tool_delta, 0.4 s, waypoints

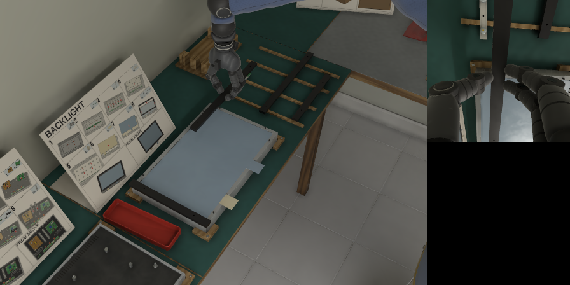R 44 1193 1340, 5 100 -3, 84 -6 -53, 17, tips 0 -21 175, 15 19 178, -15 19 177. Base. Camera 1304, 0 74 68, 100 0 0

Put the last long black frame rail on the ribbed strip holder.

R646528502499500500485t500529486i500476490m500476490
